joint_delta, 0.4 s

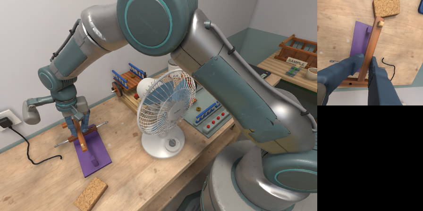R joints -21 44 81 11 49 31, 640 273 161, 5 18 -98, 28 94 18, 17. Torso joints 273. Base. Camera 134 323 658, 49 -52 -70, -75 -66 -4

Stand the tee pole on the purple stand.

R500528513518457468497 B500500500
